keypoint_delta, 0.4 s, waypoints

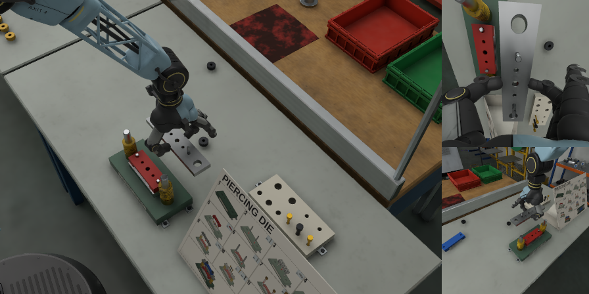R -112 1102 829, 3 100 2, 79 -4 61, 45, tips 0 -35 158, 30 108 170, 0 33 161, -30 95 176. Base. Camera 2118, 0 80 59, 100 0 0

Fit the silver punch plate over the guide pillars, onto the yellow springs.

R423488478509500509487501492t500522489i500500500m500466480r500500500 B500500500
